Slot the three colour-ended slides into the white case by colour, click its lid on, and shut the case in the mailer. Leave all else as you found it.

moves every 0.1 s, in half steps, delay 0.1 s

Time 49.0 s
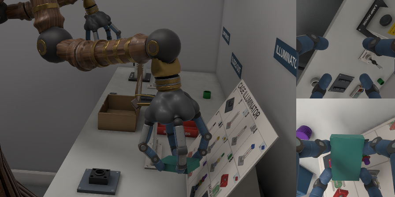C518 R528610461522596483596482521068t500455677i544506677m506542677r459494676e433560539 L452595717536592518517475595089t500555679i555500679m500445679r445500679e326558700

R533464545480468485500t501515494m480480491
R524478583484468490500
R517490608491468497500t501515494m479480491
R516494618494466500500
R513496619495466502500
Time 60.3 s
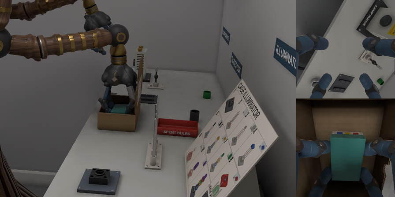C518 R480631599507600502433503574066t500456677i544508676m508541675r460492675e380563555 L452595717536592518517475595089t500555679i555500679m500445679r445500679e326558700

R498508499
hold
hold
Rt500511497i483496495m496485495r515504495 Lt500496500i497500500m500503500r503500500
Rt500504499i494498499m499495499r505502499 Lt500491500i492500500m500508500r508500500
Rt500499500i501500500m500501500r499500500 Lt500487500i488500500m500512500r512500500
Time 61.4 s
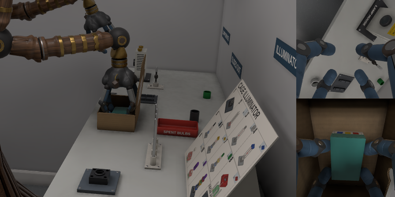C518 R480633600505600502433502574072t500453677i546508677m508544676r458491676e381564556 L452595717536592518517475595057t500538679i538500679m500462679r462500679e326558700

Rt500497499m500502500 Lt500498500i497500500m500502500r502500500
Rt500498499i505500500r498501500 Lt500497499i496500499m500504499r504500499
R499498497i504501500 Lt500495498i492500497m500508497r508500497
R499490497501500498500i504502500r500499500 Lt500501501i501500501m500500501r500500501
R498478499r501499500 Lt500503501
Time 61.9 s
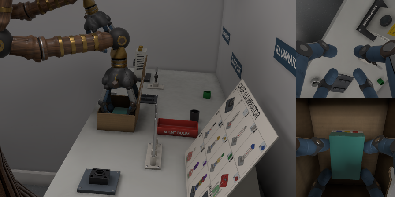C518 R480634599505600502433502574078t500450676i549506676m508547676r454493676e381564556 L452595717536592518517475595046t500533678i533500677m500467677r467500677e326558700

R496462499499500496500i503503500 Lr496500502
R494448498500500494500
R488436498500500487500t500501500i498500500 Lm500499500
R479426499500500481500t500498502i502491503m492503503r497508503
R470422500500500477500t500503502i496491503m492497503r502508503e440482483
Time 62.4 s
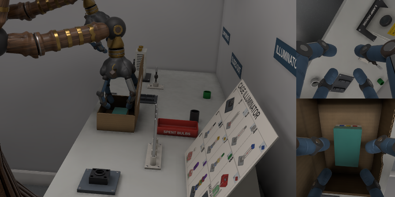C518 R479622599512599502433506574079t500449676i552509676m508547676r455492676e376563554 L452595717536592518517475595051t500536679i536500679m500465679r465500679e326558700

R466426501498500474500t500508502i491494502m494492502r508506502
R470444500499500478500t500510501i489498501m499489501r510502501
R479466499498500487500t500511500i487499500m500495500r505500500
R492484499t500505500i494500500m500494500r504500500
R498496499499500497500t500505500i494500500
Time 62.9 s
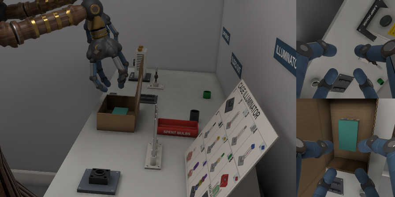C518 R472605600530595501436519574061t500459679i541500679m500540679r462500679e362558548 L451595717536592518517475595052t500536679i536500679m500464679r465500679e326559700

Rt500502499i495500498m500495498r505500498
Rt500507498i489500496m500489496r511500496
Rt500501500i497500499m500498500r502500500
Rt500503499i495500499m500495499r504500499
Rt500498501i505500502m500505502r495500502 L499498497
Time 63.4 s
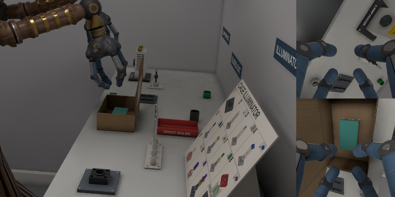C518 R472605600531595501436520574045t500466678i531500677m500530677r470500677e361557548 L452595717536592518517475595052t500536679i536500679m500464679r465500679e326559700

L499498496
hold
hold
hold
B498501497
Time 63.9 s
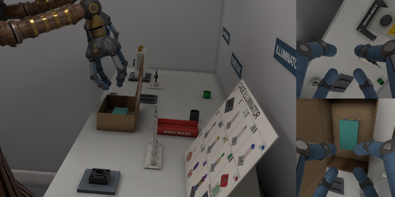C518 R472605600531595501436520574051t500464679i535500679m500535679r465500678e361557548 L452595717536592518517475595052t500536679i536500679m500464679r465500679e326559700

B493502486
B485505471
B477508457
B471510446
B467512437
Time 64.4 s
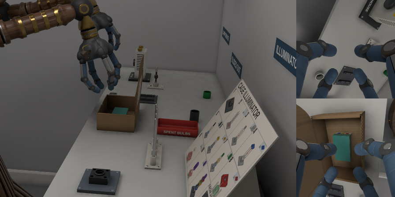C518 R464605587531595498444520580051t500464679i535500679m500535679r465500678e350557547 L455595706537592514527475593052t500536679i536500679m500464679r465500679e328558702

B464513431
B463514429
B464513430
B467512435
B471511443
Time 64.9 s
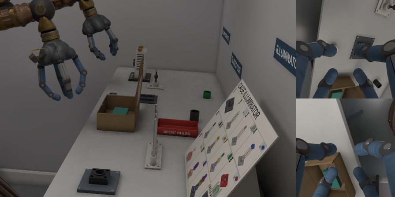C518 R434605559530595490467520592051t500464679i535500679m500535679r465500678e316557549 L457595675540592504550475583052t500536679i536500679m500464679r465500679e334559704

B476509453
B482506466
B490503481
hold
hold
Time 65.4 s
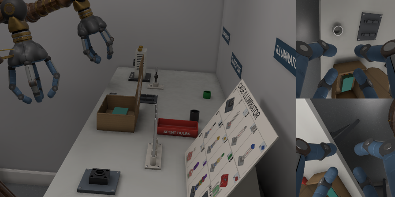C518 R417604548528595486479521596051t500464679i535500679m500535679r465500678e295557555 L454595661540592499560475576052t500536679i536500679m500464679r465500679e337559706

hold
hold
hold
hold
R511490502504500497500 L512490500498496500500
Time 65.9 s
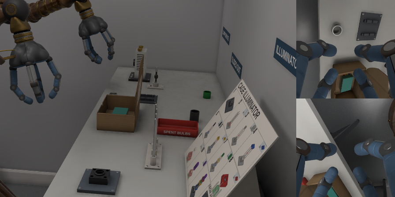C518 R418605548528595486479520596051t500464679i535500679m500535679r465500678e296557555 L455595661540592499560475576052t500536679i536500679m500464679r465500679e337559706

R527480504508502497500 L529484501496492503500
R533478501508502497500 L535482501497490505500
R531482501506502499500 L533482501498490502500
R525482502506502499500 L526482500498492502500
R523480502506502497500 L525482502498492502500e528512445
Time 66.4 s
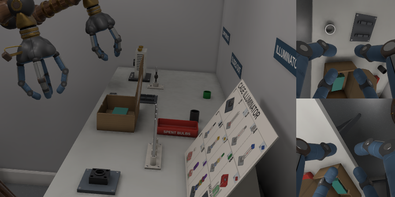C518 R425600549530595490481516597051t500464679i535500679m500535679r465500678e302560555 L463591661537593499555479581052t500536679i536500679m500464679r465500679e343562693

R523480504508502497500 L527480502498490500500e530510434
R525480504508502497500 L527482502498490500500e527512401
R521484503 L518490499498492500500e518510370
R514488502504500497500 L512496496498494500500e512502358
R510490500 L512490498500494500500e519490355
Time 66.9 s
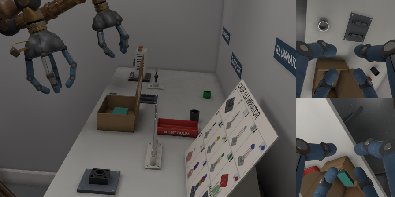C518 R432595551532595495483511598051t500464679i535500679m500535679r465500678e310562554 L470588662536593498550483585052t500536679i536500679m500464679r465500679e350566669

R510490500502502500500 L509492492500496502500e525480366
R511490502502502500500 L512490498502496502500e528480408
R513490504 L512492498502496502500e524486446
R511490504 L512492500500496500500e523490464
R511490504502502498500 L512490500500496500500e523488466
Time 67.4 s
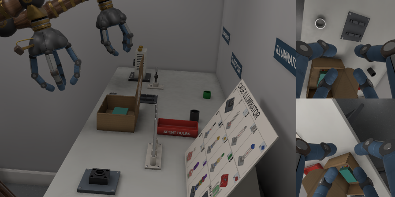C518 R435593551532595496484510598051t500464679i535500679m500535679r465500678e314563553 L473586661534594499547484587052t500536679i536500679m500464679r465500679e356562641

R511490502 L512490498500494500500e523486468
R511490502502502500500 L510492496498494500500e521486468
R511490502 L510492496e524486470
R511490502502500500500 L512492498500496500500
R512490502 L512492498500496500500
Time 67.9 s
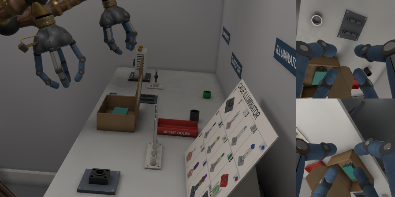C518 R439591552533594497485508599051t500464679i535500679m500535679r465500678e319564553 L477584660533594498544486589052t500536679i536500679m500464679r465500679e362558632

R511490502502502500500 L510492498498496500500
R525482506504504499500 L523486490496492503500
R556464511504506499500 L550476474495482507500
R583452515504506499500 L574468454494474511500e599430421
R598452517506508499500 L579470437492472513500e599420421
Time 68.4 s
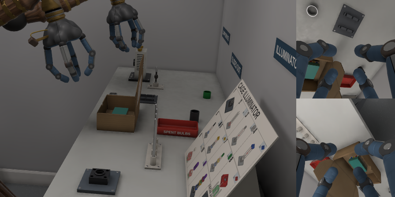C518 R449584554533594498489506599051t500464679i535500679m500535679r465500678e330566550 L486580656529596499534491594052t500536679i536500679m500464679r465500679e372552624

R602456516506508499500 L569474424494470515500e583422434
R600456518507508503500 L551480417496470515500e564430445
R599456521505510505500 L538484419496474513500e548438456
R599458521504510510500 L523490440497482509500e534456472
R597466521503508516500 L512494462499490506500
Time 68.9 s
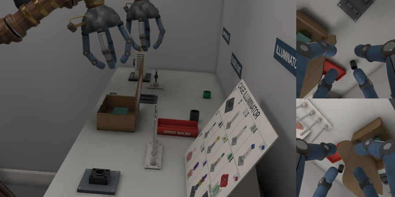C518 R477573558530596500497501600051t500464679i535500679m500535679r465500678e365562543 L502575635516599499509499600052t500536679i536500679m500464679r465500679e393533606

R592488520501508518500 L505498483498494502500
R582508517501508516500
R555520514502506512500e564466510
R528520510501504508500
R507512505
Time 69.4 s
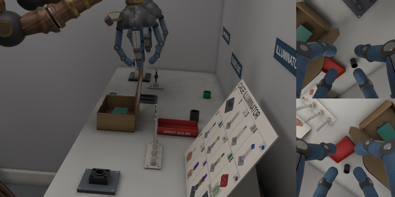C518 R499574562513599499505500600051t500464679i535500679m500535679r465500678e397549543 L503575632514599500506500600052t500536679i536500679m500464679r465500679e395529604

R498502500
hold
hold
hold
hold
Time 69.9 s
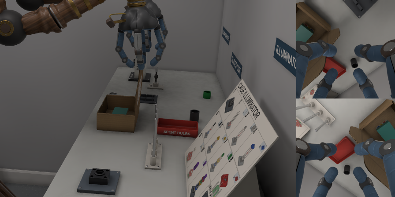C518 R499575562514599499505500600051t500464679i535500679m500535679r465500678e397549543 L503575632514599500506500600052t500536679i536500679m500464679r465500679e395529604

R499500504 L499500504
L499500504
R498498502
L498498502
R498498502
hold
Le506504511
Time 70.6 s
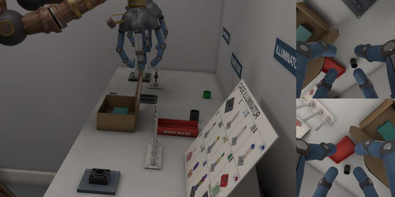C518 R499575563514599499505500600051t500464679i535500679m500535679r465500678e397549543 L503575632514599499506500600052t500536679i536500679m500464679r465500679e395529604

Le505518530
Le505530546
Le506530550
Le508526549
Le508524547
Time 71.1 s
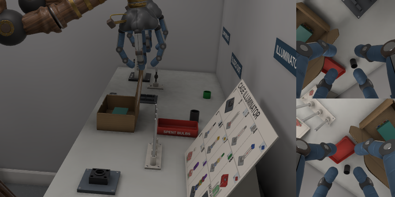C518 R499575563514599499505500600051t500464679i535500679m500535679r465500678e397549543 L503575632514599500506499600052t500536679i536500679m500464679r465500679e395535612

Le510522547
Le509518545
L498498502e509516545
Le511514545
Le511512543
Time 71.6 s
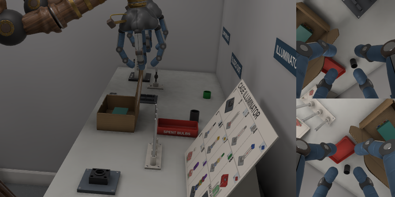C518 R499575563514599499505500600051t500464679i535500679m500535679r465500678e397549543 L503575632514599500506499600052t500536679i536500679m500464679r465500679e395542625

Le511510541
Le511508541
Le510506537
hold
hold
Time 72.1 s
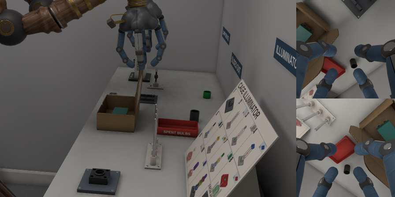C518 R499575563514599499505500600051t500464679i535500679m500535679r465500678e397549543 L503575632514599500506499600052t500536679i536500679m500464679r465500679e397545636

hold
R500504500501500504500 L499504496499500504500
R503512504500500510500 L501512492500500510500
R507524505501500518500 L504524487501500518500
R507534507502500522500 L506536485502500522500
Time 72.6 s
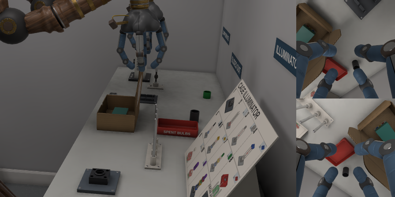C518 R500577563508600499505500600051t500464679i535500679m500535679r465500678e398548543 L503577631508600500506500600052t500536679i536500679m500464679r465500679e399544636

R506542509502500522500 L504542487502500522500
R502546510502500522500t500502500i498500500m500498500r502500500 L498546488500500522500t500498500i496500500m500503500r503500500
R495548509501500518500t500504500i495500500m500496500r504500500 L494548491499500518500t500495500i495500500m500505500r505500500
R493550507500498512500t500504500 L493550495500500512500t500499500i498500499m500501499r501500499
R493548505501498508500t500502499i497500499m500496499r503500499 L492548499501500508500t500496499i494500498m500506498r506500498
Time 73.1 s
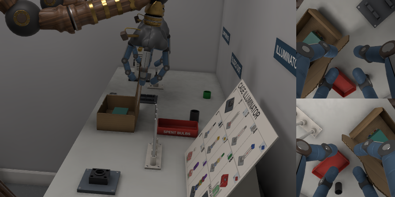C518 R500591565488599500505500600046t500467679i533500679m500533679r467500679e407541545 L504590627488599500506500600045t500533679i532500679m500467679r468500679e408537635

R492544503501500506500t500505498i492500497m500492497r508500497 L492544501501500506500t500498500i497500500m500502500r502500500
R492536501501500504500t500504500i496500500m500496500r504500500 L492536501t500496501i496500501m500503501r503500501
R494526501500500502500t500505501i495500501m500495501r504500501 L494526501498500502500t500494501i495500501m500505501r505500501
R492514501t500508502i492500502m500492502r508500502 L492514501t500489500i489500500m500511500r511500500
R492504501t500510501i489500501m500489501r510500501 L492504501t500487500i487500500m500513500r512500500
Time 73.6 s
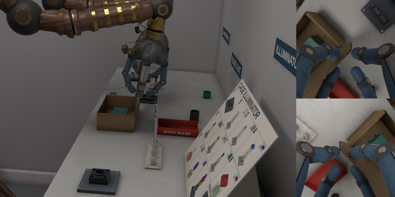C518 R499601566483599501504500600033t500473678i526500679m500526679r473500678e408541545 L502601627483598500506501600034t500526679i526500679m500473679r473500679e409536636

R492498501t500506500i495500500m500495500r506500500 L490500502t500498499i497500499m500503499r503500499
R492498499t500503498i494500497m500494497r505500497 L492498501t500499498i496500496m500503497r503500497
Rt500505496i490500493m500491494r508500494 Lt500497496i492500494m501506495r506500495
Li492500495m501506496
Rt500505498i490500495m501493497r506500498 Lt500496498i491500495m501506497r506500497
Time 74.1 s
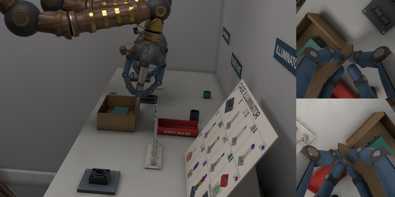C518 R498601565483599501504500600012t500483677i518501678m499514676r486500675e407542545 L501601627483599500506501600015t500518677i519500678m499483676r484500675e408537636

Rr503500499 L496498501r503500499
Li492500496
Rm501497498
R496498503
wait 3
R496496501 Lt500498499
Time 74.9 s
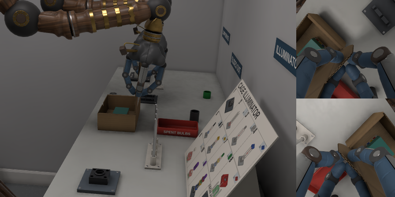C518 R498601566483599501504500600008t500484677i518501678m499512675r488499674e407542545 L501601627483599500506501600011t500516676i518500677m499486674r487500674e408538636

L496496501
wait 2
L498498500
hold
R496498501500504500500 L496498501500496500500
R494498501500512500500 L494498501500488500500
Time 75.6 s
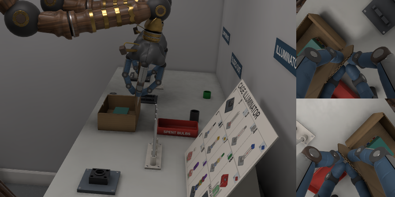C518 R498601565483599501504500600008t500485677i518501678m499512675r488499674e407542545 L501601627483599500506501600011t500516676i518500677m499486674r487500674e408538636

R492498501498526500500 L492498503502474500500
R488500500498542502500 L488498504502460502500
R484500501500552502500 L485498505500450502500
R484498503500556502500 L485500505500444502500t500497499i490500496m501503499r502500499
R484498503500556502500t500503498i489500494m500496498r503501499 L482500501500442502500t500496498i489500494m500504498r503500498
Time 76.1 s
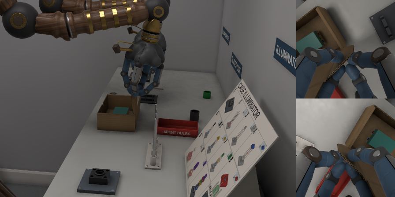C518 R495601565483598505533501594008t500484677i518500678m500512675r488499674e404544546 L499601628483598496477499597010t500516676i519500677m500486674r487500674e406539635

R482498503500558500500t500504497i487500493m500495497r504501498 L482498499500442500500t500495498i488499494m500505498r504500498e487504484
R481498505500558498500t500505497i486500492m500493496r505501497 L481498497500442498500i487499493
R479498507499558496500 L479498495499442496500t500495498m500504498
R477500510501558494500t500505497r505501497 L475500496499442494500m500505497r504499498
R475500510502556489500 L475500494496444490500
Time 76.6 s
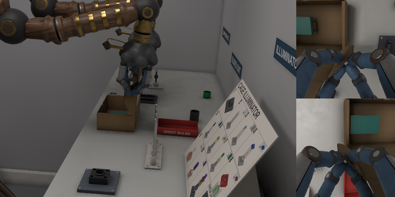C518 R491601566489599513578500563006t500485676i518501678m500510674r489499674e396549548 L494601627488599488429500571007t500515676i518499677m500488674r489501673e398543632

R474502512502554486500 L472502492496446486500
R470504513503554483500 L470504491495446483500
R468508513505552481500 L468508491493448481500e416540509
R468510513506548477500 L467510493490452477500e408542523
R469512511508542472500 L467512493490458473500
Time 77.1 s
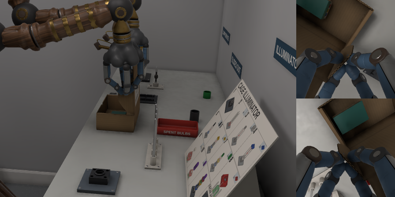C518 R485602569511598517598486516005t500486676i517501678m499510674r489499674e376559550 L488602625510598483404514526006t500514676i518498677m499489674r489501673e378554633

R469514511507534470500 L469516495490466473500
R473516508507526470500 L471518499490474473500
R475518506505516471500 L476518500492484473500
R477520506503510471500 L478518502494490473500
R478522503501506471500 L478520502495494470500
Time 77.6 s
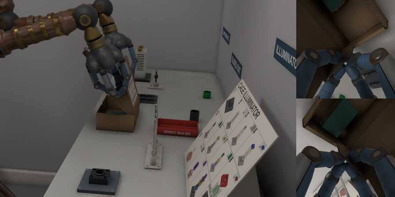C518 R479606572541590516591461486005t500486675i517502678m500510674r489499674e349565547 L481606623539590482408539496005t500513676i518498677m500489674r489501673e354564655

R476526502499504468500 L476524502495496466500e446500628
R476528502499502466500 L476528502497500466500e448492618
R476530500499500466500 L474530502499502466500
R480530499497496466500 L478530502499504468500
R482530499493494469500 L480528503501506469500
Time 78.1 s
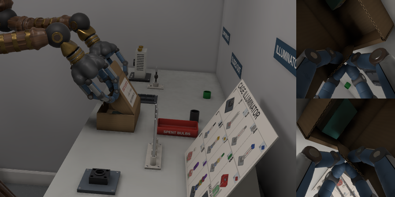C518 R474611572565574514575437483004t500486675i518502678m500510674r489499674e325565543 L477611624564574481424564491005t500513676i518498677m500489674r489501673e340564687

R485526496492494473500 L484524503506508473500
R487522496488492478500 L486522504508508476500
R491516495485488484500 L490516504511510482500
R495510495484488488500 L495508505515512490500
R497506494487490494500 L496504503513510494500
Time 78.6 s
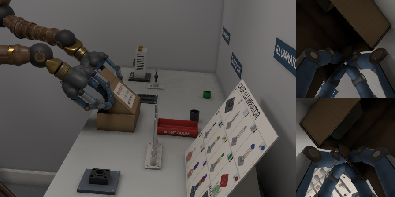C518 R471616572580558513559419497004t500486675i518502678m500510674r489499674e313563540 L473617625579558479441581503005t500513676i518498677m500489674r489501673e333561698

R499502496489492498500 L498500502510508496500
hold
L498500500502502500500t500498499i489502495m500502499r502499499
Lt500499499i491502496m501500500r500499500
hold
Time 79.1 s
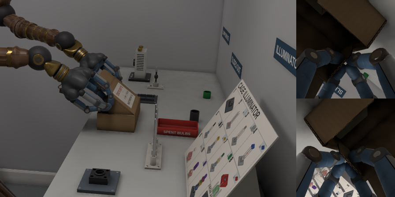C518 R471617571581558514558418505004t500486675i517502678m499510674r489499674e313563539 L473617625579558479443582511005t500513676i518498677m499489674r489501673e333561699

Lt500498499i489502495m501503499r502499499
Rt500502499i489498494m501497498r503501499 Lt500496498i487502493m501504498r504499498
R499500496t500495501i498498498m501505501r495501502 Lm501505498r505499498
R499498496500500502500t500489503i506498501m501514504r487501504
R499496496501500504500t500488503i508498501m501516504r485501504
R501492496501502504500t500491503i508498501m501515504r489501503 Lm501505497
R501490496501502504500t500497501m500508502
